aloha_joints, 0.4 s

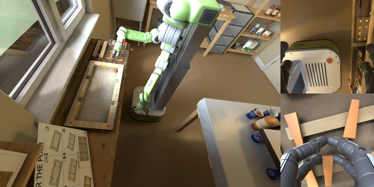R joints -20 -40 72 71 136 112 -95, 440 -103 813, 24 -5 -97, -22 -98 0, 0, tips 18 -6 146, 18 7 146, -18 17 146, -18 -16 146. L joints 66 -41 32 77 157 80 -95, 147 348 572, 0 0 -100, 99 -11 0, 126, tips 18 74 147, 18 -74 147, -18 -74 147, -18 74 147. Torso joints 686. Base. Camera 275 879 1636, -9 -57 -82, -99 -5 14
[1.151, -0.721, 0.554, 1.345, 2.745, 1.391, -1.660, 1.00, 0.018, 0.074, 0.147, 0.018, -0.074, 0.147, -0.018, -0.074, 0.147, -0.018, 0.074, 0.147, -0.345, -0.691, 1.260, 1.239, 2.373, 1.952, -1.662, 0.00, 0.018, -0.006, 0.146, 0.018, 0.007, 0.146, -0.018, 0.017, 0.146, -0.018, -0.016, 0.146, 0.686, 0.000, 0.000, 0.000]

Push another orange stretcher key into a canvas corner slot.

[1.151, -0.721, 0.554, 1.345, 2.745, 1.391, -1.660, 1.00, 0.018, 0.074, 0.147, 0.018, -0.074, 0.147, -0.018, -0.074, 0.147, -0.018, 0.074, 0.147, -0.345, -0.690, 1.262, 1.238, 2.372, 1.954, -1.664, 0.00, 0.018, -0.003, 0.145, 0.018, 0.003, 0.145, -0.018, 0.013, 0.145, -0.018, -0.011, 0.145, 0.686, 0.000, 0.000, 0.000]
